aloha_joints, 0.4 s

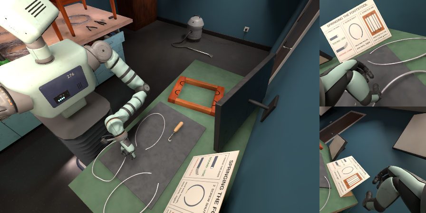R joints -34 76 27 118 -31 28 91, 398 -387 272, 55 39 -74, 61 42 67, 13, tips 15 22 91, 14 57 91, 5 37 62. L joints 43 26 -67 112 36 -100 130, 406 -11 50, 5 -30 -95, -99 -17 0, 9, tips 15 -24 90, 15 -55 92, 5 -36 62. Torso joints 262. Base. Camera 720 -182 834, -37 54 -76, 82 58 1
[0.743, 0.454, -1.177, 1.957, 0.621, -1.746, 2.268, 0.11, 0.015, -0.024, 0.090, 0.015, -0.055, 0.092, 0.005, -0.036, 0.062, -0.599, 1.323, 0.478, 2.055, -0.537, 0.486, 1.591, 0.16, 0.015, 0.022, 0.091, 0.014, 0.057, 0.091, 0.005, 0.037, 0.062, 0.262, 0.000, 0.000, 0.000]

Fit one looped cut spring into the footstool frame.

[0.716, 0.254, -1.165, 1.821, 0.623, -1.966, 2.362, 0.11, 0.015, -0.024, 0.091, 0.015, -0.055, 0.092, 0.005, -0.036, 0.061, -0.600, 1.325, 0.478, 2.058, -0.537, 0.482, 1.593, 0.16, 0.015, 0.021, 0.090, 0.015, 0.057, 0.092, 0.005, 0.036, 0.061, 0.262, 0.000, 0.000, 0.000]
